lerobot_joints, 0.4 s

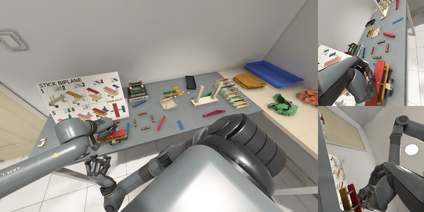R joints 22 -4 -83 46 -103 -112 80, 411 66 74, 78 -58 22, 12 49 86, 15, tips 17 24 107, 26 68 109, 6 44 75, -13 40 66. L joints 69 56 -88 125 45 -45 32, 480 -12 96, 12 10 -99, -42 91 4, 0, tips 17 -36 108, 24 -50 109, 6 -44 75, -13 -40 67. Torso joints 637. Base. Camera 111 -49 609, 52 -41 -75, -62 -78 0
{"right_j1.pos": 22.3, "right_j2.pos": -4.0, "right_j3.pos": -83.2, "right_j4.pos": 45.5, "right_j5.pos": -102.9, "right_j6.pos": -112.4, "right_j7.pos": 80.2, "right_grip.pos": 16, "right_thumb_x.pos": 17.4, "right_thumb_y.pos": 24.3, "right_thumb_z.pos": 107.3, "right_index_x.pos": 25.9, "right_index_y.pos": 67.9, "right_index_z.pos": 109.3, "right_middle_x.pos": 5.6, "right_middle_y.pos": 43.7, "right_middle_z.pos": 74.8, "right_ring_x.pos": -13.1, "right_ring_y.pos": 40.1, "right_ring_z.pos": 66.5, "left_j1.pos": 69.4, "left_j2.pos": 55.8, "left_j3.pos": -88.3, "left_j4.pos": 124.7, "left_j5.pos": 45.0, "left_j6.pos": -44.8, "left_j7.pos": 32.1, "left_grip.pos": 0, "left_thumb_x.pos": 17.5, "left_thumb_y.pos": -36.1, "left_thumb_z.pos": 107.5, "left_index_x.pos": 24.2, "left_index_y.pos": -50.4, "left_index_z.pos": 108.7, "left_middle_x.pos": 5.6, "left_middle_y.pos": -43.8, "left_middle_z.pos": 75.0, "left_ring_x.pos": -13.1, "left_ring_y.pos": -40.4, "left_ring_z.pos": 66.7, "t1.pos": 636.6, "forward.pos": 0.0, "left.pos": 0.0, "turn_left.pos": 0.0}

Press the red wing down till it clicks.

{"right_j1.pos": 22.3, "right_j2.pos": -4.0, "right_j3.pos": -83.2, "right_j4.pos": 45.5, "right_j5.pos": -102.9, "right_j6.pos": -112.4, "right_j7.pos": 80.2, "right_grip.pos": 16, "right_thumb_x.pos": 17.3, "right_thumb_y.pos": 24.2, "right_thumb_z.pos": 107.3, "right_index_x.pos": 25.6, "right_index_y.pos": 67.6, "right_index_z.pos": 109.3, "right_middle_x.pos": 5.6, "right_middle_y.pos": 43.7, "right_middle_z.pos": 74.3, "right_ring_x.pos": -13.1, "right_ring_y.pos": 40.1, "right_ring_z.pos": 66.6, "left_j1.pos": 76.5, "left_j2.pos": 56.1, "left_j3.pos": -91.2, "left_j4.pos": 120.0, "left_j5.pos": 72.7, "left_j6.pos": -34.7, "left_j7.pos": 2.4, "left_grip.pos": 0, "left_thumb_x.pos": 17.4, "left_thumb_y.pos": -40.4, "left_thumb_z.pos": 107.0, "left_index_x.pos": 24.3, "left_index_y.pos": -47.9, "left_index_z.pos": 107.9, "left_middle_x.pos": 5.6, "left_middle_y.pos": -43.8, "left_middle_z.pos": 74.4, "left_ring_x.pos": -13.1, "left_ring_y.pos": -40.4, "left_ring_z.pos": 66.8, "t1.pos": 636.6, "forward.pos": 0.0, "left.pos": 0.0, "turn_left.pos": 0.0}
